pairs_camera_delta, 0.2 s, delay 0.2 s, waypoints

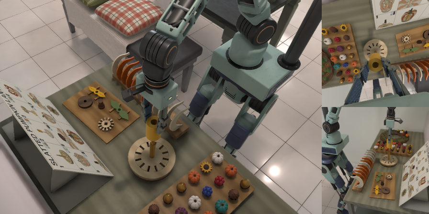R -20 45 850, -6 62 79, -71 -58 40, 43. Base. Camera 939, 6 -61 -79

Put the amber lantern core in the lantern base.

position x=-1 y=+10 z=+11 rotation rx=+0.2 ry=-0.1 rz=+0.0 grip=-10 | base forward=+0 left=+0 turn_left=+0.0
